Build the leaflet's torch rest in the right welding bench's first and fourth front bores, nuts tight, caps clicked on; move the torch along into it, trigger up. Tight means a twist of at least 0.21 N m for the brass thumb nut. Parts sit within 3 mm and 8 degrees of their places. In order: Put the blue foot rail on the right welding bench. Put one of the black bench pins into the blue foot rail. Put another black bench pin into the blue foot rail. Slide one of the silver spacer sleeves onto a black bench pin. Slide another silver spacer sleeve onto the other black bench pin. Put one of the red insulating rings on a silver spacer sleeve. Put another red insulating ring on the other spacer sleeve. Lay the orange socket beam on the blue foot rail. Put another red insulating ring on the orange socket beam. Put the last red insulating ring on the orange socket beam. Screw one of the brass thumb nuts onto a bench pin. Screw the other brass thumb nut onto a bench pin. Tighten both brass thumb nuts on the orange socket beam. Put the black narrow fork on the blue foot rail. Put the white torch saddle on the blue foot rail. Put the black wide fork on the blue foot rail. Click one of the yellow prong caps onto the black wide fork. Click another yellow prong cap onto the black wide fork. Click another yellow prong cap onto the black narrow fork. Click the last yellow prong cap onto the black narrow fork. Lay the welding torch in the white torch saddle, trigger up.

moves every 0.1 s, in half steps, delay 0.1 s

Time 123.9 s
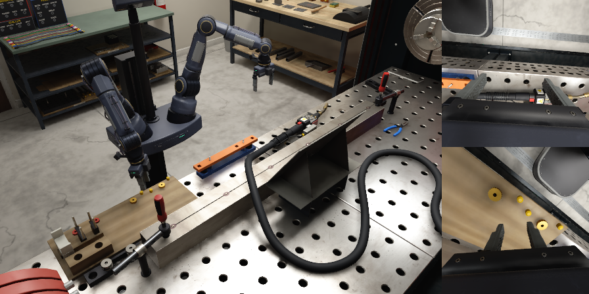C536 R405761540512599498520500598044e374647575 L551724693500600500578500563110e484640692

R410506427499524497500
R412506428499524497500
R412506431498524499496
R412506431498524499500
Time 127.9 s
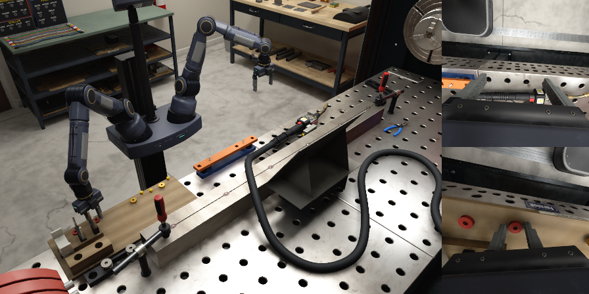C536 R359779507513599490558500581028e361665557 L551723693500600500578500563110e484640692

hold
hold
R500486496
R505470498
R526458514
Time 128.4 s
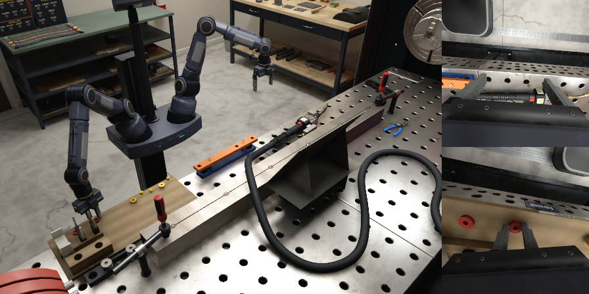C536 R359777507513599490558500581025e361664557 L551723693500600500578500563110e484640692

R551456532
R571466549
R584482555
R590488561
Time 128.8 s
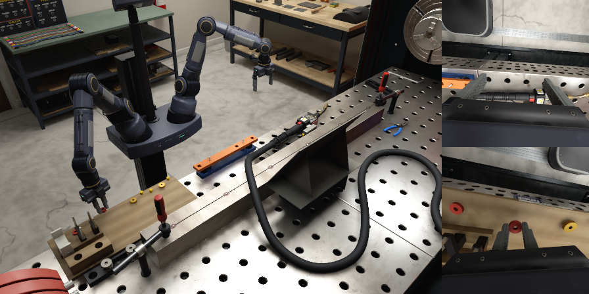C536 R369768514514599490558500581025e364655565 L551723693500600500578500563110e484640692

R593488563
R592488562
R589488558
R586486559
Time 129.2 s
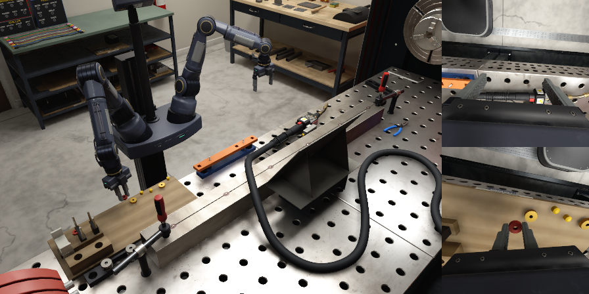C536 R389765528513599490558500581025e371649572 L551723693500600500578500563110e484640692

R587486557
R591486559
R588486555500500500500
R590484556
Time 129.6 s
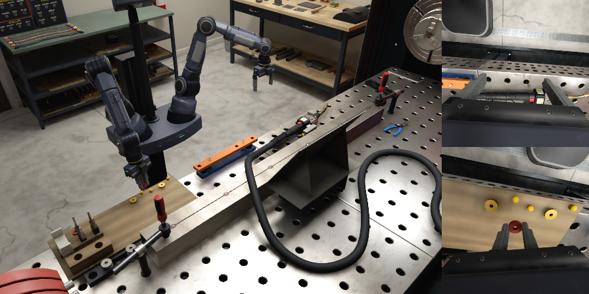C536 R408762542514599490558500581025e379645579 L551723693500600500578500563110e484640692

R588486555
R589486558
R593484558e498466579
R590484556
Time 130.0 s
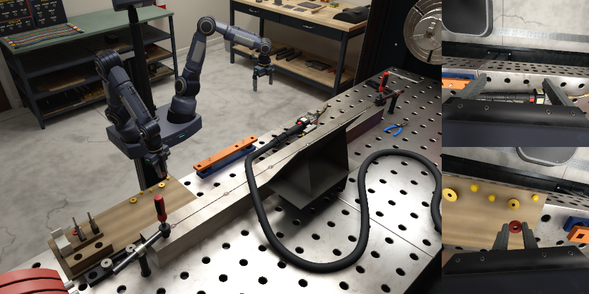C536 R428759557514599490558500581025e388643585 L551723693500600500578500563110e484640692

R591486559
R592486557
R596486562
R594486561
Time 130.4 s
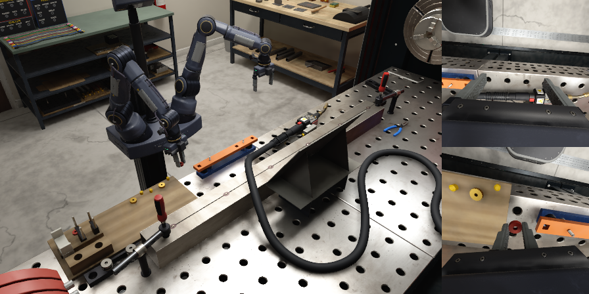C536 R447755571514599490558500581025e400642593 L551723693500600500578500563110e484640692

R594484561
R596484562
R593486563
R593488563
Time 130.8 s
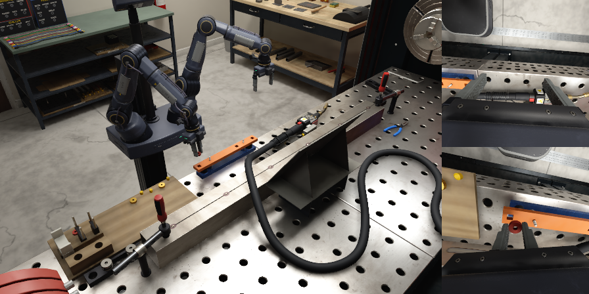C536 R467752585513599490559500581025e411644601 L551723693500600500578500563110e484640692

R595486564
R594486561
R597486565
R595486564
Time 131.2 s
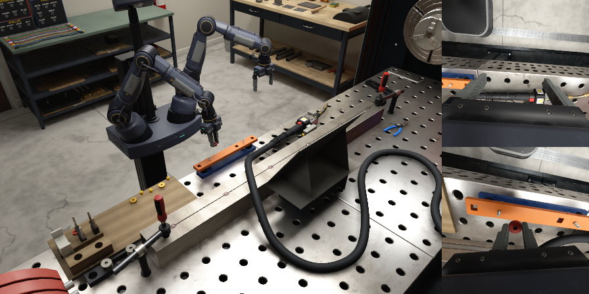C536 R486749599513599490559500581025e422649610 L551723693500600500578500563110e484640692

R593486563
R595486564
R594492561
R585512554
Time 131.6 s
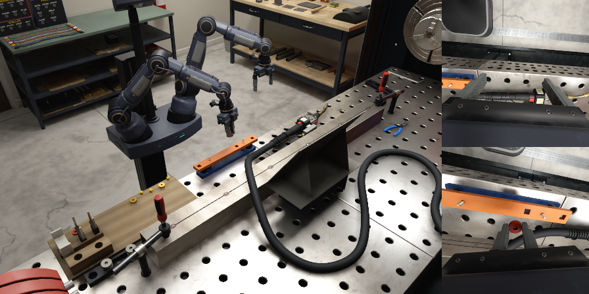C536 R506745613513599490558501581025e434658617 L551724693500600500578500563110e484640692

R572532547
R545540527
R520538509
R508524498
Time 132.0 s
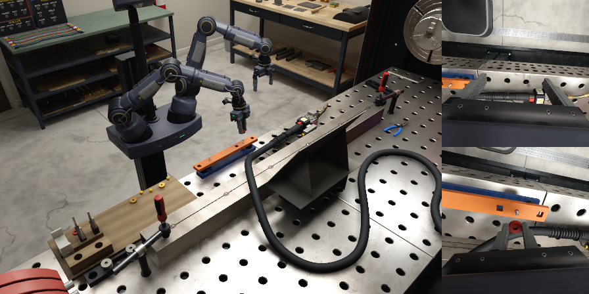C536 R520750623513599490558501581025e444670623 L551724693500600500578500563110e484640692

hold
hold
hold
hold
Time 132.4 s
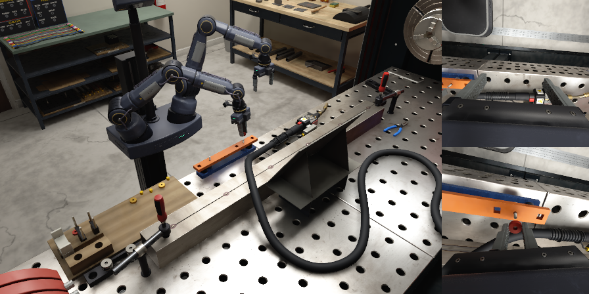C536 R520753623514599490558500581025e444671623 L551724693500600500578500563110e484640692

hold
R507500499
hold
R507502499
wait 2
R503514499
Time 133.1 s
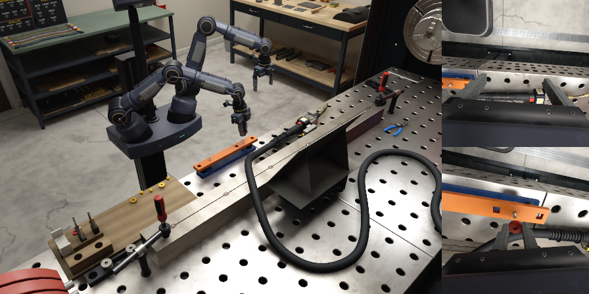C536 R520753623514599490558500581025e445672623 L551724693500600500578500563110e484640692

R503528499
R504534500
R504530500
R504524500
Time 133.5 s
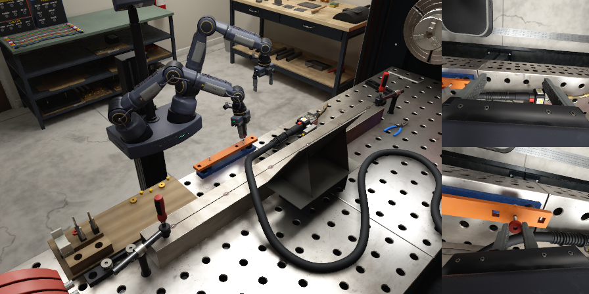C536 R520758624513599490558500581025e446673623 L551724693500600500578500563110e484640692

R505520498
hold
R505512498500500500500
hold
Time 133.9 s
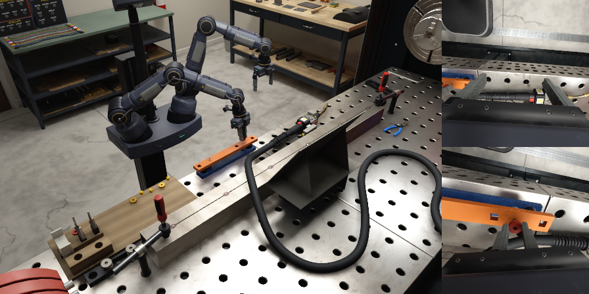C536 R520760624514599490558500581025e446674623 L551723693500600500578500563110e484640692

hold
R504500500
R504492500
R504490500
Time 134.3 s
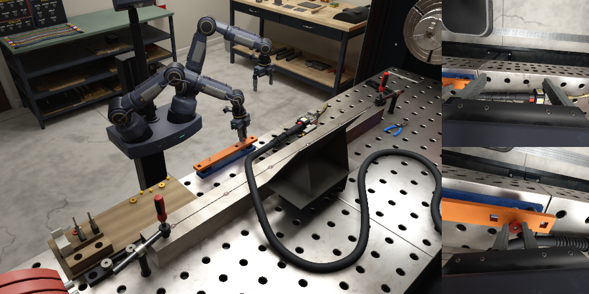C536 R520762624514598490559500581025e446674623 L551724693500600500578500563110e484640692

R505492498
hold
R509500496
R508504498
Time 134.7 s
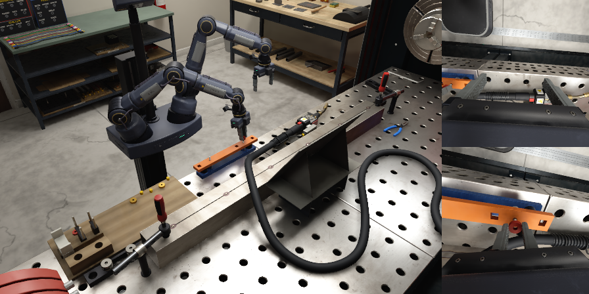C536 R520760624514599490558500581025e446674623 L551724693500600500578500563110e484640692

R505508498
R505512498
R505512498
hold
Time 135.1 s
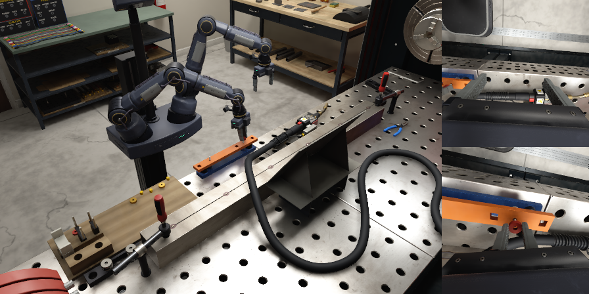C536 R520761624514599490558500581025e446674623 L551724693500600500578500563110e484640692

hold
hold
R505510498
R505520498
R505524498
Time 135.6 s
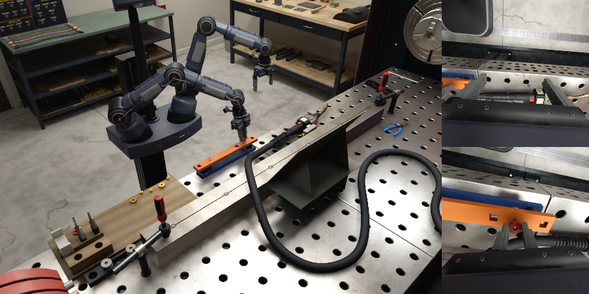C536 R520762624514598490558500581025e447675623 L551724693500600500578500563110e484640692

R505520498500500500511
R505514498
hold
hold
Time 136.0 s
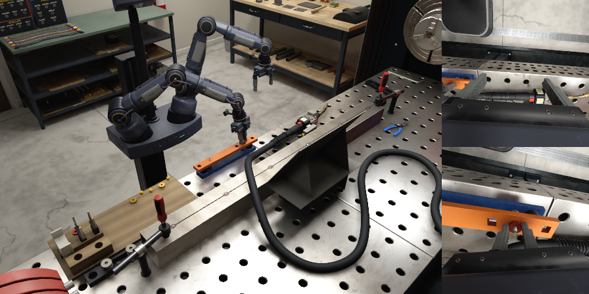C536 R520766624514598490559500581025e448676623 L551724693500600500578500563110e484640692

hold
hold
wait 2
R505488498
R505468496
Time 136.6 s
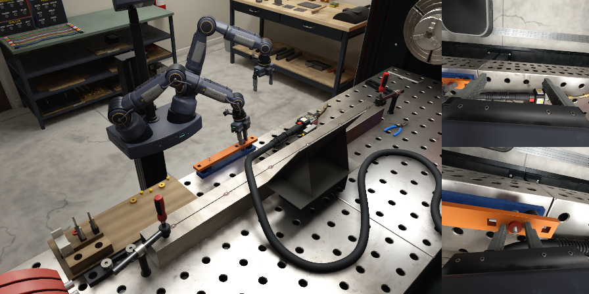C536 R520766624514599490559500581036e448676623 L551724693500600500578500563110e484640692

R494444490
R478434479500502500500
R452448458499502497500e418396525
R432472442497504496500e408396518
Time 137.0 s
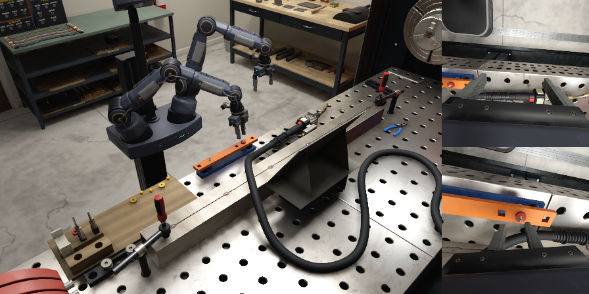C536 R516754620515598490559500581036e443669622 L551724693500600500578500563110e484640692

R418490434e406402510
R416498433498504499500
R415500430496504498500
R419500432496504498500
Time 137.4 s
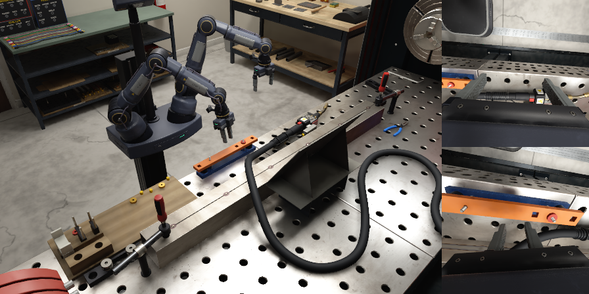C536 R498751607517598487561500579036e431655617 L551724693500600500578500563110e484640692

R417498431498504499500
R415498430498504499500
R416500433496504498500
R419500432496504498500
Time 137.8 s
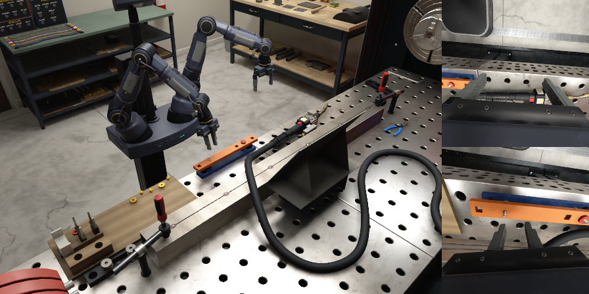C536 R479750592519597485563499577036e418647610 L551724693500600500578500563110e484640692

R420498433496504498500
R418498430496504498500
R418498430496504498500
R417498427496504500500
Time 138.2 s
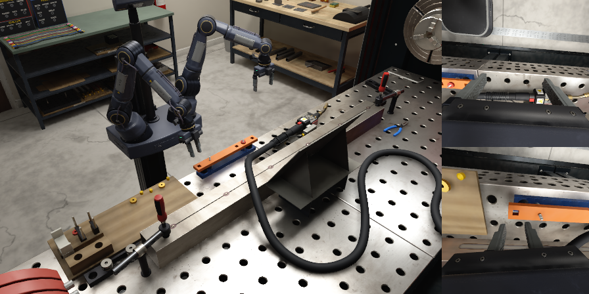C536 R460750578521596483566499575036e405641603 L551724693500600500578500563110e484640692

R420498426496504500500
R417498427496504500500
R414498425496504500500
R415498426496504500500
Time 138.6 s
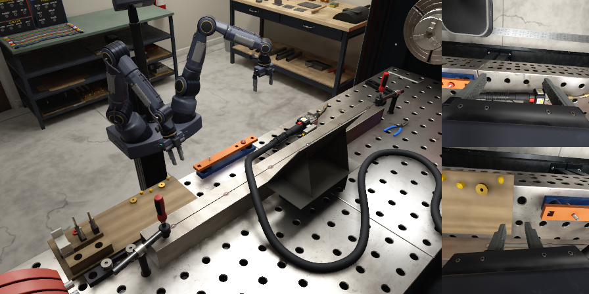C536 R441749564522595480568500574036e392639597 L551724693500600500578500563110e484640692

R415498421496504500500
R411498421496504500503
R414498423496504498500
R412498424496504498500
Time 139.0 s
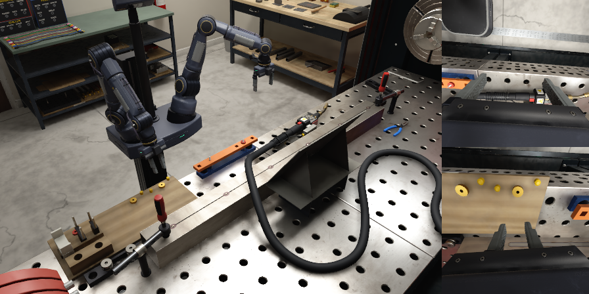C536 R421749550523595477570500572036e379638593 L551724693500600500578500563110e484640692

R410500423497504501500
R408500422497504501503
R412500424496504498500
R409498425496504498500
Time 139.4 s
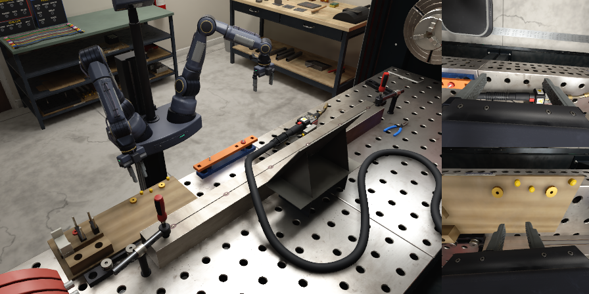C536 R403748535524594475572500570039e370639590 L551724693500600500578500563110e484640692

R408498426496504498500
R409500429496504498500
R411500430496504498500
R411498430496504498500
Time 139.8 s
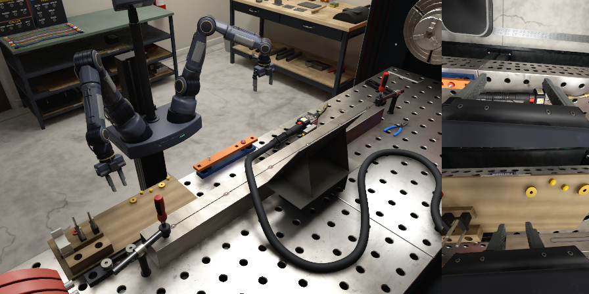C536 R384748521526593472573500568039e365642586 L551723693500600500578500563110e484640692

R412498431496504498500
R410500427496506498500
R410500427e471504502
R409500429496504498500e471508498
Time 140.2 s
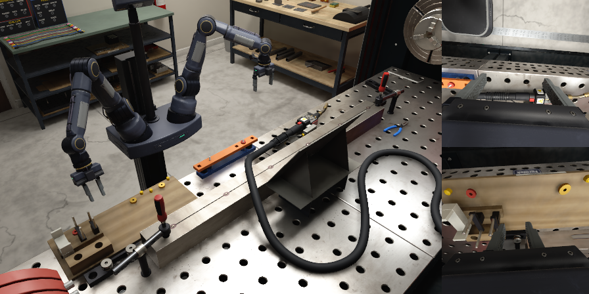C536 R365747507527591470575500566039e363646578 L551723693500600500578500563110e484640692

R414508432496504498500
R417522436496506498500
R435552448
R461574467
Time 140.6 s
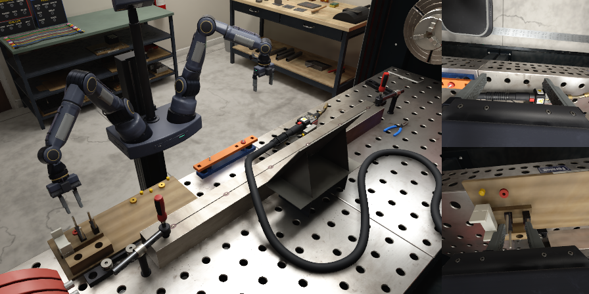C536 R347750494528590467577500564039e362655567 L551723693500600500578500563110e484640692

R482570483
R492548493
R499524497
hold
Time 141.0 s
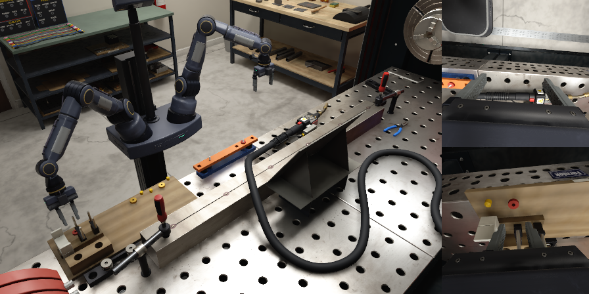C536 R343762491527590466577500564039e359663559 L551723693500600500578500563110e484640692

hold
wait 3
R496504495
hold
R496504495
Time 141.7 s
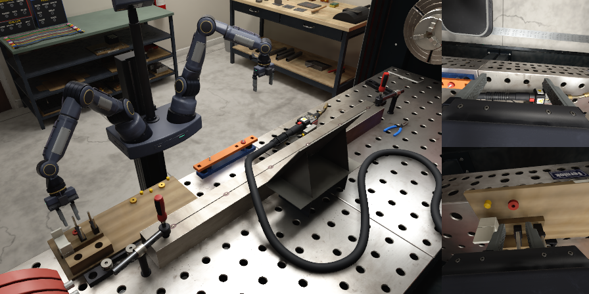C536 R343763491527590466577500563039e359664558 L551723693500600500578500563110e484640692

hold
hold
hold
R500512496
R500524496
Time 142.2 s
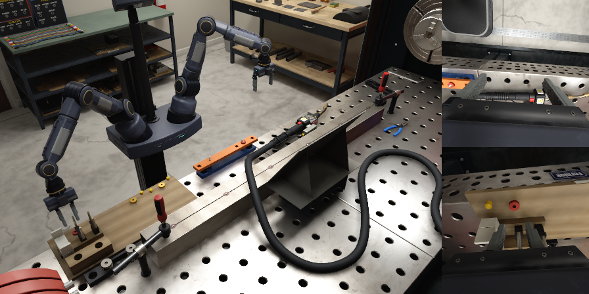C536 R343763491527590466577500563039e358664558 L551723693500600500578500563110e484640692

R499540497
R497552496500502500500
R497552496
R497544496
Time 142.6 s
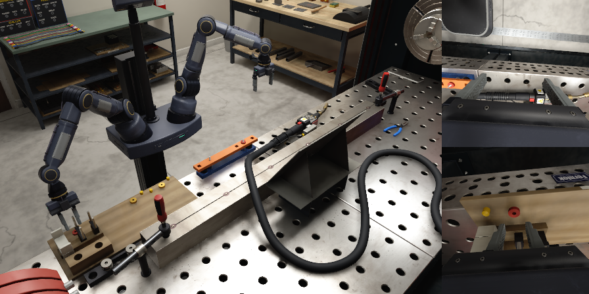C536 R343770491527590466578500563039e357668555 L551723693500600500578500563110e484640692

R499534497
R497524496
R500512496
hold
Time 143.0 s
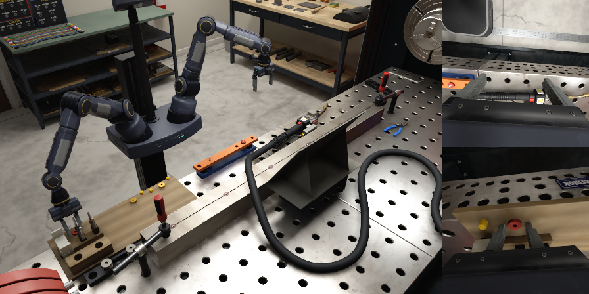C536 R343778491527590466578500563039e356671553 L551723693500600500578500563110e484640692

hold
R497504496500500500462
hold
hold
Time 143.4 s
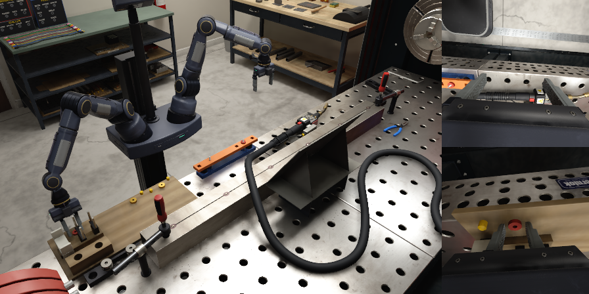C536 R343778491527590466578501563039e356672553 L551723693500600500578500563110e484640692

hold
hold
hold
hold
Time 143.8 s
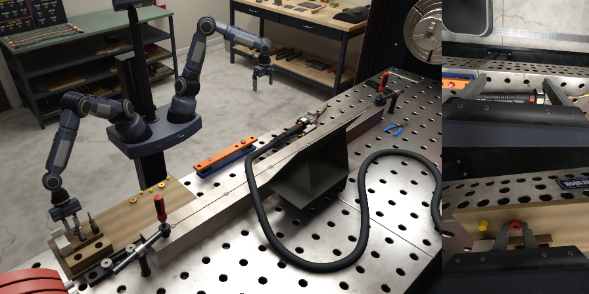C536 R343778491527590466578500563025e356672553 L551723693500600500578500563110e484640692

hold
R500488496
R504470500503498499500
R523458520503490499500
R545458543500484500500
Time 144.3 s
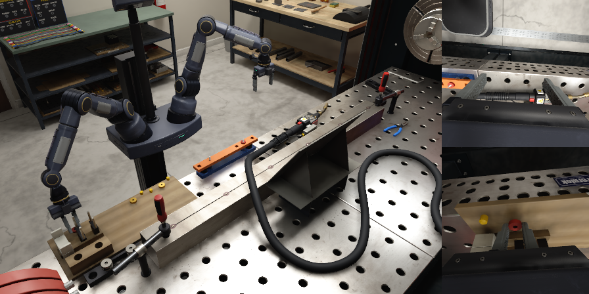C536 R344773492528590466577500564025e356670554 L551723693500600500578500563110e484640692

R563470560500476500500e490420577
R573484570503472499500
R578492575503470499500
R578492577502470501500
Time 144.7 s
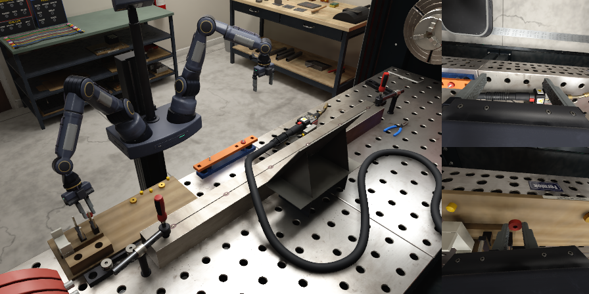C536 R358767506533590471564500577025e359659563 L551723693500600500578500563110e484640692

R580492578502468501500
R580492578503468499500
R578492575503470499500
R581490572500470500500
